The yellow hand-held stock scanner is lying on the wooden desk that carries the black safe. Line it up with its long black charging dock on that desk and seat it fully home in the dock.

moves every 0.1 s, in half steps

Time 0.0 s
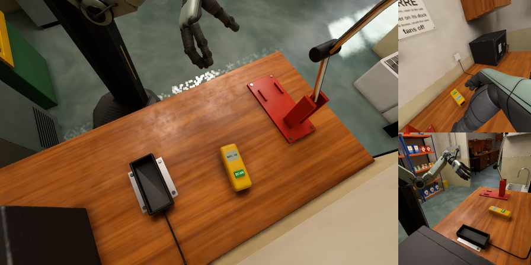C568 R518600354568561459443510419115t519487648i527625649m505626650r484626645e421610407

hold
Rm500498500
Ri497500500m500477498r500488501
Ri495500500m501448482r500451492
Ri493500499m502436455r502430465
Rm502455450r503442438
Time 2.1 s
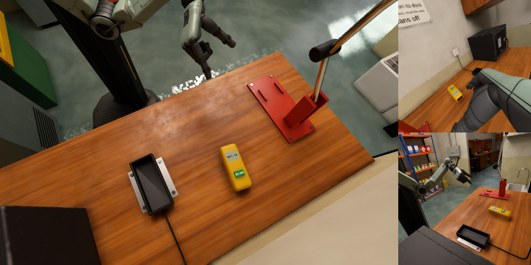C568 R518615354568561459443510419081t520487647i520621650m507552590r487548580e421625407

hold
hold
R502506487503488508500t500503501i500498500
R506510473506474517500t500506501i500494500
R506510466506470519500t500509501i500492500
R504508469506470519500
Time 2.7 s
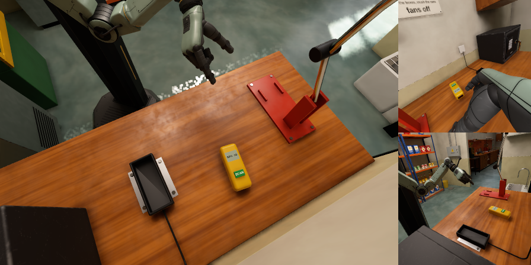C568 R519617350567569471455507411070t520493649i520613651m507552590r487548580e420625403

R505510471506470519500t500505500i500499499
R508510472504470520500t500504500i499500500
R509510470504470520500t500504500i500497500m500500499
R508510468507470521500t500512501i501486501m501500497r500500497
R506510468507470521500t500501500i500501500m501500500r500501500
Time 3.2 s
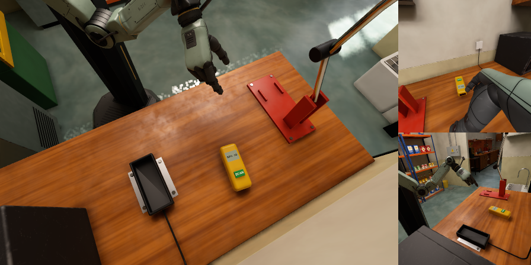C568 R521621342557582494481506402058t520502649i520606650m508553589r487548579e422623394

R507510470503470520500m500500501r500500501
R508512472500470519500
R510510473498470520500
R508510472496470520500
R509510472496470518500
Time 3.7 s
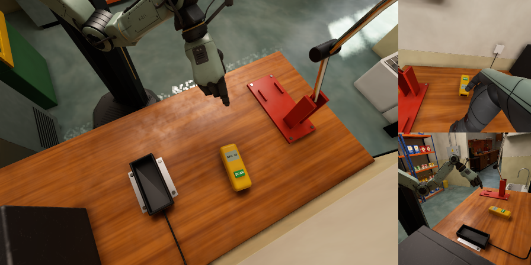C568 R523624335539592508509505401062t520501649i519612650m508553590r487548580e425618385

R509512472494470519500
R508510474494470519500
R509512476494472519500
R511510475494472519500
R508512474494470519500
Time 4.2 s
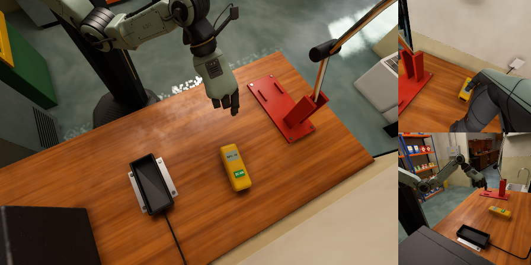C568 R525628328518598511536504407062t520501649i519612650m508553590r487548580e429611379

R508512474491470518500
R509512476491470516500
R509512476488472515500
R509512476485472513500
R508512478484470514500
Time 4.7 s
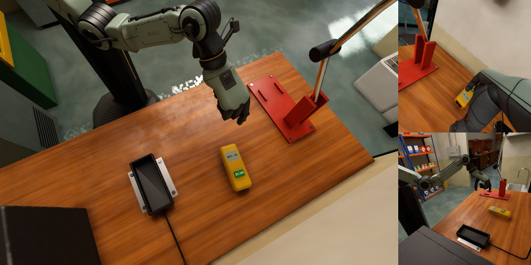C568 R527632321500600504560503420062t520501649i519612650m508553590r487548580e432605374

R508512478483470512500
R508512478485470511500
R508514478485470513500
R508512478485470513500
R507514477483472512500
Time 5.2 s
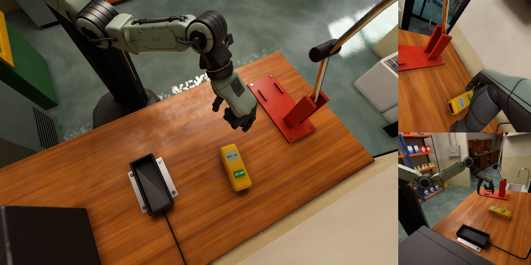C568 R528635314488598487581502441062t520501649i519612650m508553590r487548580e434601372

R505514477482472510500
R506514479481470506500
R506514479480470504500
R503514478480470504500
R503514478480470503500
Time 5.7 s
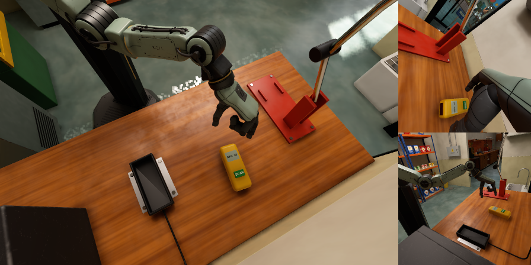C568 R530639307487593466594500466062t520501649i519612650m508553590r487548580e432602371

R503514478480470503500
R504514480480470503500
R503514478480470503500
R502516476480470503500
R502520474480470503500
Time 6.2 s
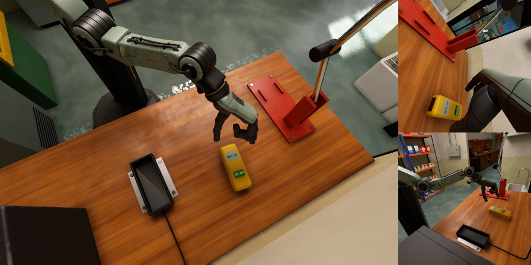C568 R532643300497584446600499494062t520501649i519612650m508553590r487548580e428606370

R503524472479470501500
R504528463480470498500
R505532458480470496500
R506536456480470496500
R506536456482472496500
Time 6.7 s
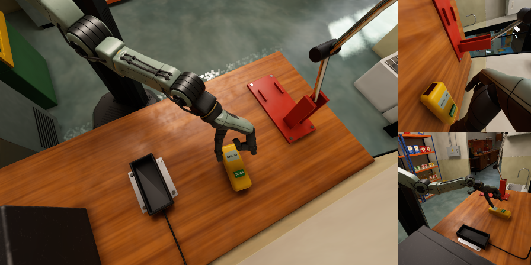C568 R534651289516572432597500523062t520501649i519612650m508553590r487548580e425607365

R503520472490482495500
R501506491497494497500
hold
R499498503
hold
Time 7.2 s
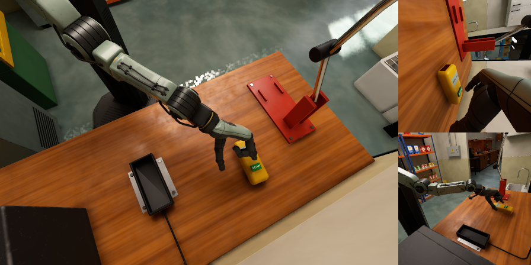C568 R535653285522568430595500530062t520501649i519612650m508553590r487548580e424606362

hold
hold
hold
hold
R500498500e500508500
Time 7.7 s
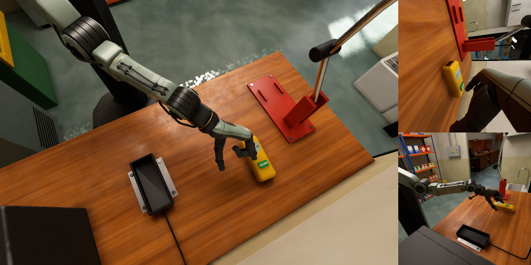C568 R535653285522568430595500530062t520501649i519612650m508553590r487548580e424606362

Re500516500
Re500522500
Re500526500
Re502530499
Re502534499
